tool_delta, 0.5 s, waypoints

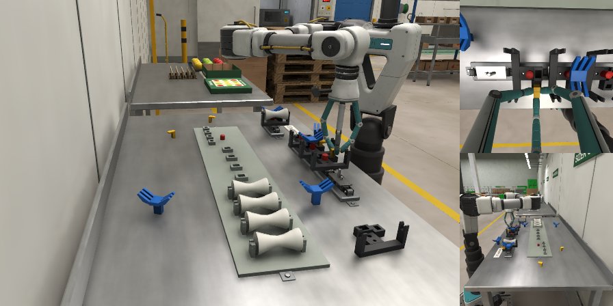R 309 368 977, 2 100 3, 33 -3 94, 13, tips 0 -12 199, 12 7 199, -11 6 199. Base. Camera 438, 1 37 93, 100 -2 0

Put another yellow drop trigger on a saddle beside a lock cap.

R500500508500501500487t500508498i490492496m508495497
